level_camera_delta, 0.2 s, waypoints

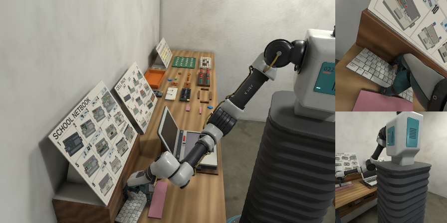R -91 791 692, -1 100 0, -95 -1 31, 56, tips 15 -1 124, 15 95 125, 6 43 75, -9 40 66, -21 39 59. Base. Camera 810, 2 50 87, 100 -3 0

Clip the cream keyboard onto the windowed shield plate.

R501500500500500500498t500503500i500497500m500500500r500500500l500500500 B500500500
